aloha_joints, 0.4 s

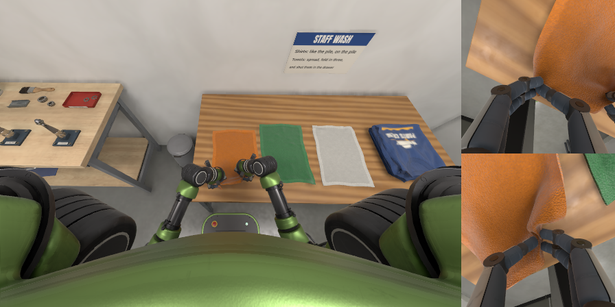R joints -20 -18 124 26 -75 138, 357 -69 886, 1 0 -100, -47 -88 -1, 2, tips 0 -8 142, 12 11 145, -12 10 145. L joints -24 -24 130 26 -75 139, 314 69 899, 1 0 -100, 42 -91 0, 0, tips 0 5 141, 12 -1 142, -12 -9 146. Torso joints 678. Base. Head 0 63. Camera 94 0 1664, 45 0 -89, 0 -100 0
[-0.415, -0.421, 2.277, 0.449, -1.315, 2.419, 0.00, 0.000, 0.005, 0.141, 0.012, -0.001, 0.142, -0.012, -0.009, 0.146, -0.354, -0.322, 2.169, 0.459, -1.304, 2.417, 0.01, 0.000, -0.008, 0.142, 0.012, 0.011, 0.145, -0.012, 0.010, 0.145, 0.678, 0.000, 0.000, 0.000, -0.002, 1.099]

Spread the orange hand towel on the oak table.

[-0.429, -0.449, 2.264, 0.449, -1.277, 2.418, 0.00, 0.000, -0.009, 0.133, 0.012, 0.007, 0.138, -0.012, 0.009, 0.137, -0.365, -0.346, 2.161, 0.459, -1.279, 2.417, 0.00, 0.000, 0.008, 0.134, 0.012, -0.004, 0.138, -0.012, -0.004, 0.138, 0.678, 0.000, 0.000, 0.000, -0.002, 1.099]
